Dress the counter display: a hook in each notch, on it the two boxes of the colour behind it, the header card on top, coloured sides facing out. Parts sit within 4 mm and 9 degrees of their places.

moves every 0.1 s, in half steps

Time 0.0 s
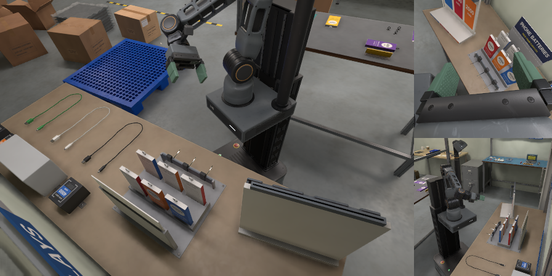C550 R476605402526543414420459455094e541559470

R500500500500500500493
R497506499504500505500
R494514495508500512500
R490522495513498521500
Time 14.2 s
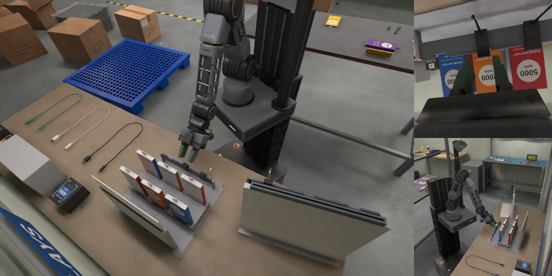C550 R464672371459567438584500445033e506564436

R490506482497500499500
R488510476
R489512478
R491510484
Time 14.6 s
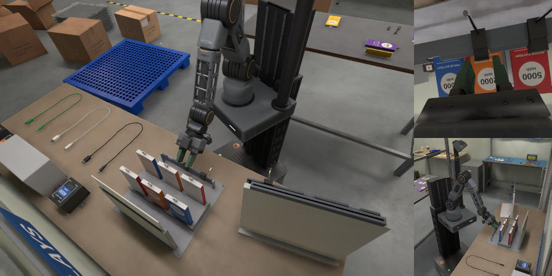C550 R462674367459567437584499445033e503566432

R495506491
hold
hold
R500500500500500500493
hold
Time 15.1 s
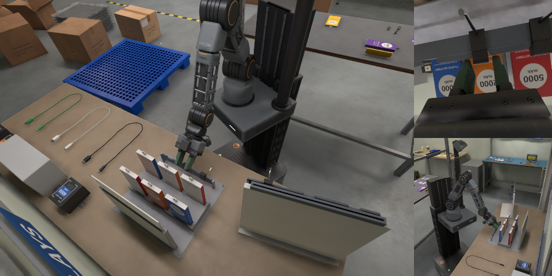C550 R461674365459567437584499445033e503567431

hold
hold
R501500502500500500493
hold
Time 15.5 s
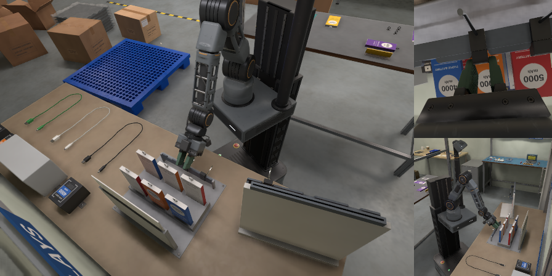C550 R461674365459567437584499445022e503567431

R500500500500500500493
hold
R500498500500500500493
R500486500500500500504
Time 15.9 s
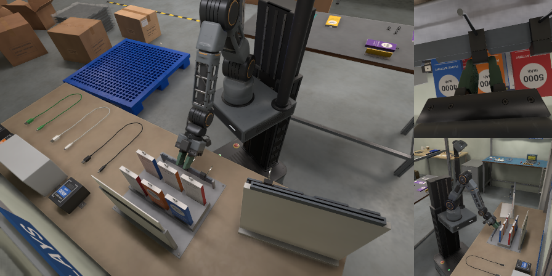C550 R461674365459567437584499445021e503567431

R500472500
R501454502
R506442498499500503500
R522432489495498506500
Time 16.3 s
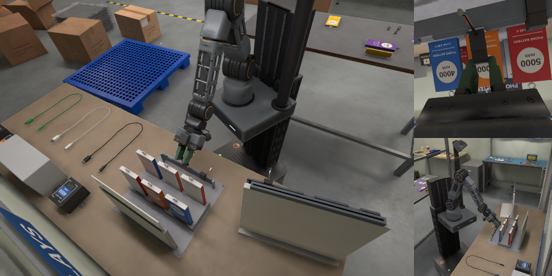C550 R462664365459566437584500445021e507563438

R541426477491494511500
R559422467488492516500
R570422462485490519500
R575422460484490517500
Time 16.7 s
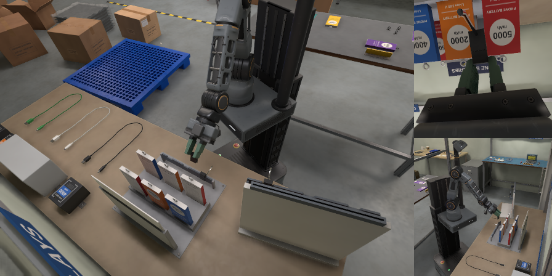C550 R475647358456554429587505450021e516559447

R575426460486492515500
R577426457488494514500
R579428457489494512500
R579430457492494509500
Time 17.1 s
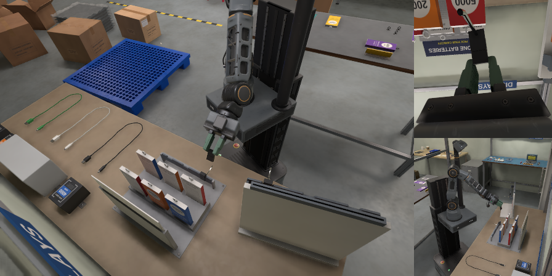C550 R492632349455544422588509454021e521558454

R581432456494496506500
R583436456
R584440453500498500500
R584444453503498497500
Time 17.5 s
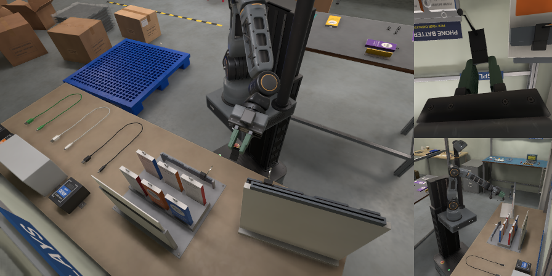C550 R508619340455541421589510455021e523558454

R585450451504498492500
R590458447508496491500
R592472444514494490500
R592488438519494486500
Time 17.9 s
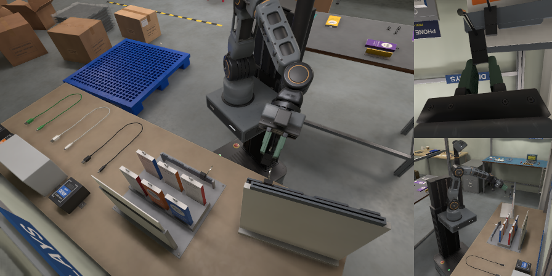C550 R529610328461551423591507458021e527559446

R592500434520494483500
R585512436520492483500
R576516443520490483500
R557514455515490487500
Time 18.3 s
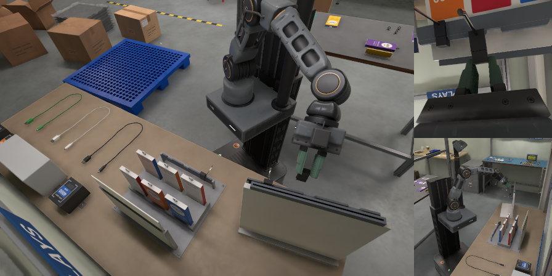C550 R545612316470564429593502463021e534565430

R535510472510492491500
R514504490
R503500497
hold
hold
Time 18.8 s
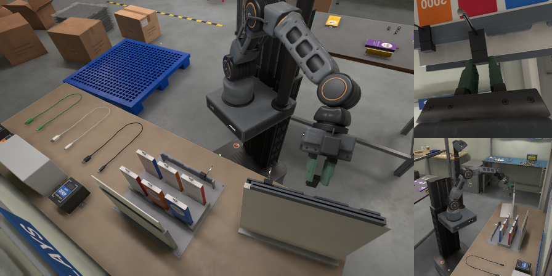C550 R550613312476568431594500466021e536568426

R493500490
R490502480497502499500
R490510476
R493516479
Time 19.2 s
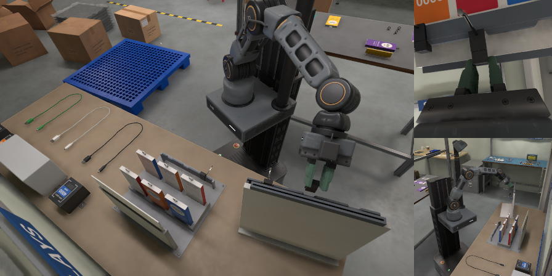C550 R548614308475568431594499466021e536570423

R496522487
R498524494
R500524500498500501500
R501522502
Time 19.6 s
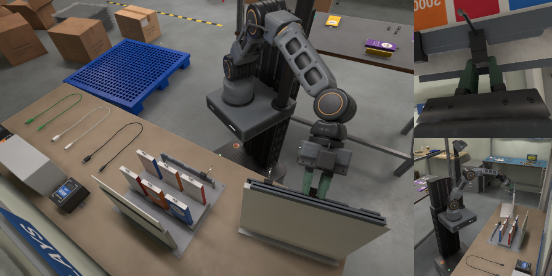C550 R548619307475567430594499465021e536571421

R501520502496500501500
R501516502496500501500
hold
hold
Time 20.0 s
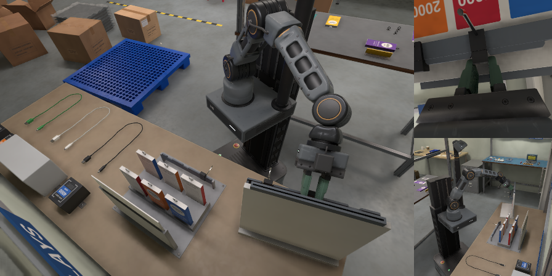C550 R548622307475565428594499466021e536571421

R501502502500500500500
hold
hold
R500502500500500500512
hold
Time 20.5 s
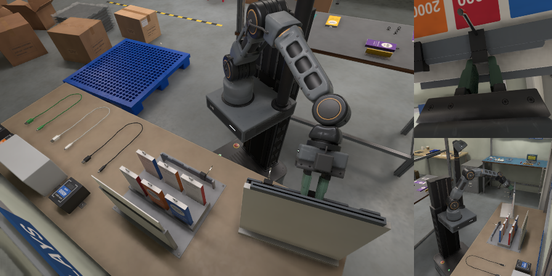C550 R548622307475565428594498466021e536571421

hold
hold
hold
hold
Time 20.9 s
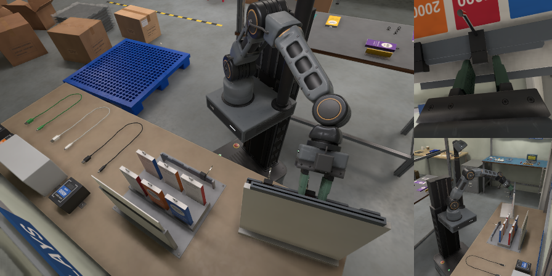C550 R548622307475565428594499466033e536571421

R499500503
R501492510
R507484523
R514472546
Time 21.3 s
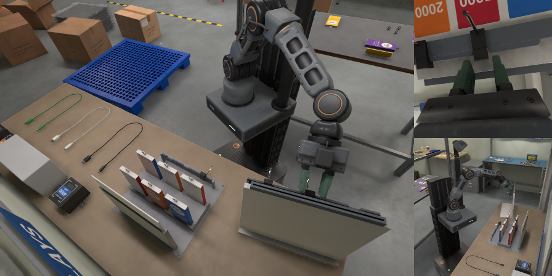C550 R549620310475565428594499466033e536570423

R516470566501502502500
R502484573498504507500
R481506573497506511500
R460530573497506516500
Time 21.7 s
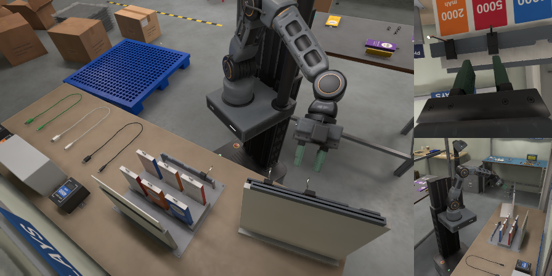C550 R549618323470563428593502463033e534563435

R445544573493506519500
R438552571493504519500
R435554568493502519500
R431556561492502515500
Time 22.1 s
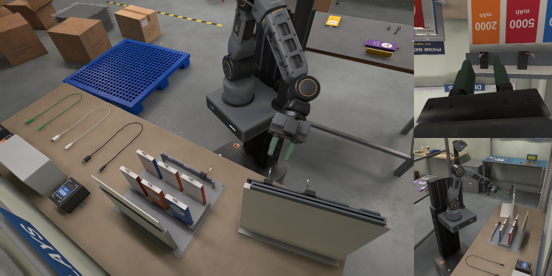C550 R535630341459553426591514460033e530560445

R429558554493502513500
R424560545497504509500
R419560536495504506500
R417560530496506501500
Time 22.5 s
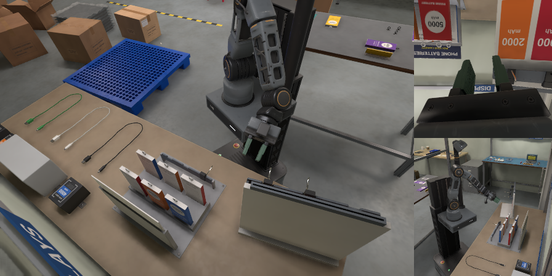C550 R521641349455548425589518458033e527559446

R417562528497506499500
R416562526499508496500
R418564525500508492500
R417564524498508488500
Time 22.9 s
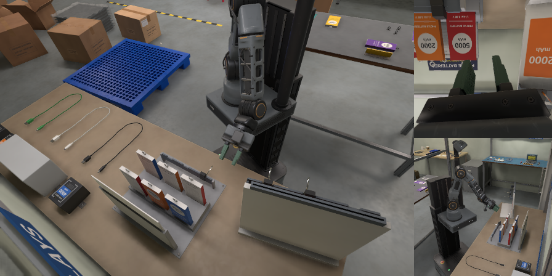C550 R500657355453550427587514452033e524561439

R417564524499510484500
R423560522499510484500
R430554518499510484500
R447542512500508485500
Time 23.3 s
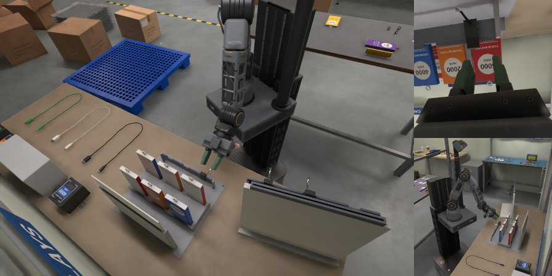C550 R484669360454555430584503446033e516565430

R467526508499506490500
R485510505
hold
R500500500
hold
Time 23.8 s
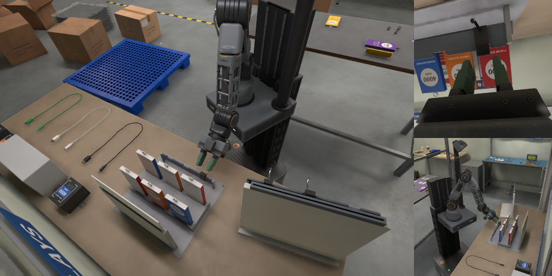C550 R481671360454556431583500445033e513566428

hold
R498502494
R494504487
R489508478
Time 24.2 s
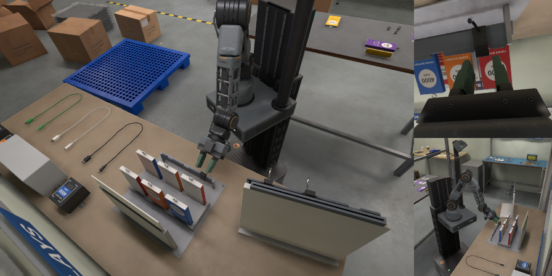C550 R481672358454556431583500445033e513567427

R488510476499498498500
R490510480
R492508488
hold
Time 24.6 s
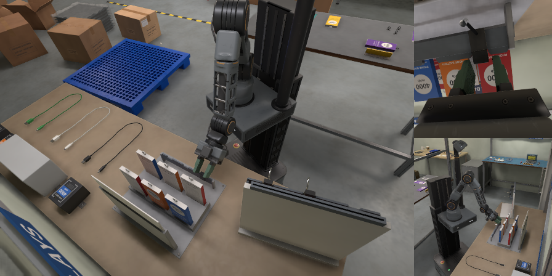C550 R479674355455556430584499445033e511569424

R499502498
R500500500500500500493
hold
hold
hold
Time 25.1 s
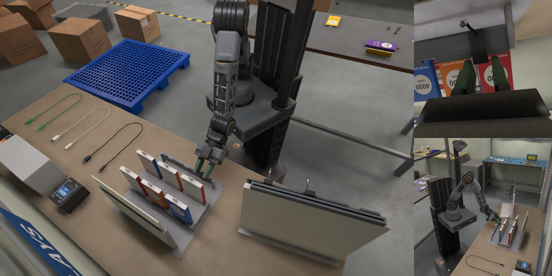C550 R478674355455556430584499445026e511569423

R500500500500500500493
hold
R500500500500500500493
hold
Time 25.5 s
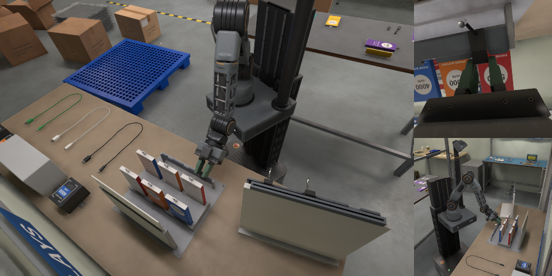C550 R479674355455556430584499445021e511569423

R500498500500500500493
R500486500500500500504
R500472500
R501456502
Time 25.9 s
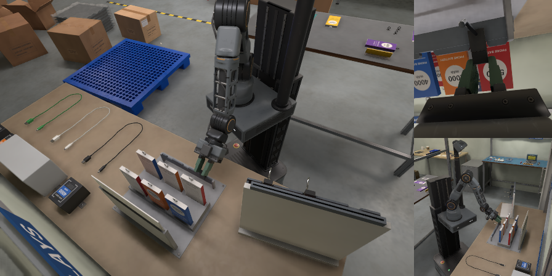C550 R479670355455556430584499445021e512567426

R504448501
R520446498499498504500
R541448496499494509500
R569452491499488511500
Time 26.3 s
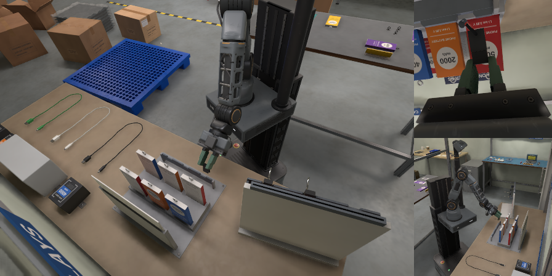C550 R485659354455554429585503448021e516562435

R586452486498484513500
R595454483498484513500
R599456482498484513500
R603456481498484513500
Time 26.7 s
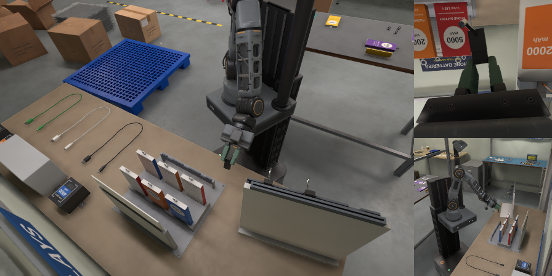C550 R505649351459549423590510458021e523560443

R603456481497484511500
R602458479499486509500
R600460477500488506500
R603460474500490506500
